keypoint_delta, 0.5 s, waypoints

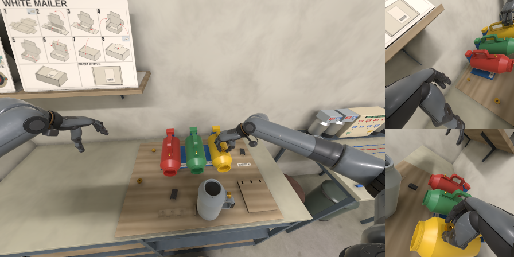R 160 527 437, -1 100 -1, -94 0 35, 20, tips 16 30 123, 25 63 124, 6 68 125, -13 40 62. L -405 386 372, -1 100 0, -35 0 -94, 87, tips 17 5 123, 28 -98 125, 6 -99 125, -17 -99 121. Base. Head -5 41. Camera 724, 0 66 75, 100 0 0

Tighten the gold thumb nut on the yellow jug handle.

R500500501499500543504500461t500497499i500503500m500500500r500500500 L500501501498499496501499504t500501501i500500500m500500500r500500500 B500500500 E500500
